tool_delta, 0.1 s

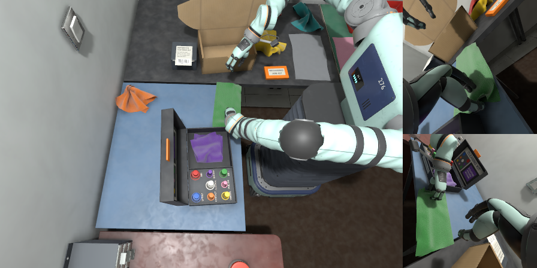R 153 708 595, -7 100 -5, -81 -9 -58, 28, tips 13 19 105, 18 60 105, 3 59 105. L 138 857 422, -1 100 4, 15 4 -99, 30, tips 12 -6 104, 17 -48 105, 3 -49 105. Base. Camera 870, 2 92 39, 100 -2 0

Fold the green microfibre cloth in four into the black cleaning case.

R500500500500500500499t500499500m500500500 L501498503500500500493t500497500i500505500m500505500 B500500500
